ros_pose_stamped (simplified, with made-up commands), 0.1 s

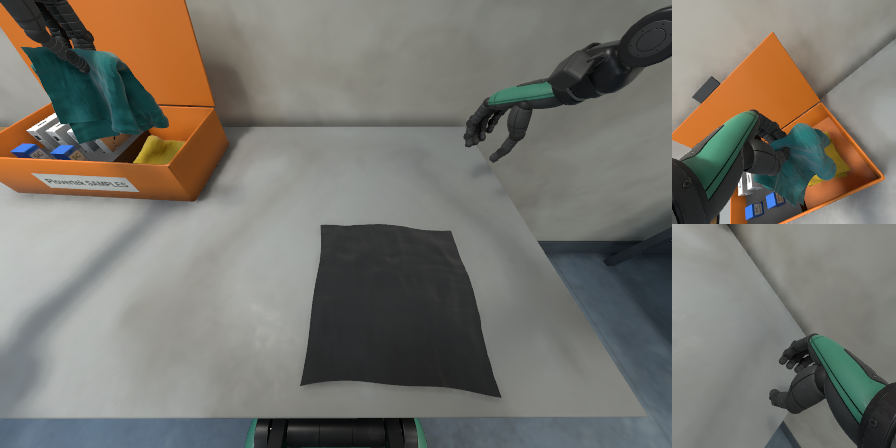R 584 -293 102, -2 -1 -100, 90 43 -2, 42, tips 15 18 124, 21 75 125, 4 75 125, -13 75 121, -28 78 109. L 616 407 231, 0 0 -100, -100 7 0, 0, tips 15 -48 120, 20 -60 125, 3 -56 125, -13 -53 122, -28 -55 110. Base. Head 0 38. Camera 198 0 368, 60 0 -80, 0 -100 0
right_pose: {position: {x: 0.5843, y: -0.2931, z: 0.1024}, orientation: {x: -0.533, y: -0.846, z: 0.008, w: 0.006}}
right_gripper: {position: 0.0418}
right_thumb: {thumb_x: 0.0149, thumb_y: 0.0184, thumb_z: 0.1242}
right_index: {index_x: 0.0212, index_y: 0.0750, index_z: 0.1252}
right_middle: {middle_x: 0.0039, middle_y: 0.0753, middle_z: 0.1251}
right_ring: {ring_x: -0.0128, ring_y: 0.0753, ring_z: 0.1213}
right_little: {little_x: -0.0279, little_y: 0.0776, little_z: 0.1092}
left_pose: {position: {x: 0.6164, y: 0.4069, z: 0.2308}, orientation: {x: -0.681, y: 0.732, z: 0.002, w: 0.000}}
left_gripper: {position: 0.0000}
left_thumb: {thumb_x: 0.0148, thumb_y: -0.0481, thumb_z: 0.1204}
left_index: {index_x: 0.0203, index_y: -0.0605, index_z: 0.1255}
left_middle: {middle_x: 0.0032, middle_y: -0.0563, middle_z: 0.1245}
left_ring: {ring_x: -0.0127, ring_y: -0.0535, ring_z: 0.1221}
left_little: {little_x: -0.0280, little_y: -0.0552, little_z: 0.1095}
base: {forward: 0.0000, left: 0.0000, turn_left: 0.000}
head: {pan: -0.001, tilt: 0.665}

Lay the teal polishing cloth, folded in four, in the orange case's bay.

right_pose: {position: {x: 0.5840, y: -0.2934, z: 0.1027}, orientation: {x: -0.533, y: -0.846, z: 0.008, w: 0.006}}
right_gripper: {position: 0.0421}
right_thumb: {thumb_x: 0.0149, thumb_y: 0.0181, thumb_z: 0.1242}
right_index: {index_x: 0.0212, index_y: 0.0751, index_z: 0.1252}
right_middle: {middle_x: 0.0039, middle_y: 0.0754, middle_z: 0.1251}
right_ring: {ring_x: -0.0128, ring_y: 0.0754, ring_z: 0.1213}
right_little: {little_x: -0.0279, little_y: 0.0778, little_z: 0.1092}
left_pose: {position: {x: 0.6217, y: 0.4039, z: 0.2194}, orientation: {x: -0.682, y: 0.732, z: 0.001, w: 0.001}}
left_thumb: {thumb_x: 0.0192, thumb_y: -0.0701, thumb_z: 0.1081}
left_index: {index_x: 0.0197, index_y: -0.0410, index_z: 0.1174}
left_middle: {middle_x: 0.0043, middle_y: -0.0481, middle_z: 0.1208}
left_ring: {ring_x: -0.0127, ring_y: -0.0542, ring_z: 0.1221}
left_little: {little_x: -0.0280, little_y: -0.0556, little_z: 0.1095}
base: {forward: 0.0000, left: -0.0001, turn_left: 0.000}
head: {pan: 0.001, tilt: 0.665}
